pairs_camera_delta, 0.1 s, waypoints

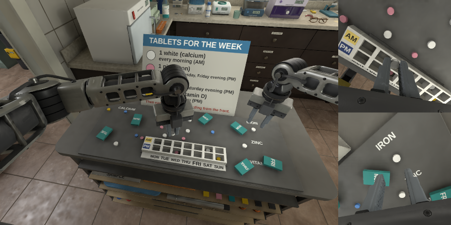R 319 33 564, 0 68 73, 82 42 -39, 34. L 12 65 527, 0 68 73, 97 -17 16, 15. Base. Camera 509, 0 -68 -73

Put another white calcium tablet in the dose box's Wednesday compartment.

R: position x=+11 y=+1 z=+9 rotation rx=+0.2 ry=+0.3 rz=-0.2 | L: position x=+12 y=+16 z=-5 rotation rx=-0.4 ry=-0.2 rz=-0.1 grip=-4 | base forward=+0 left=+0 turn_left=+0.0
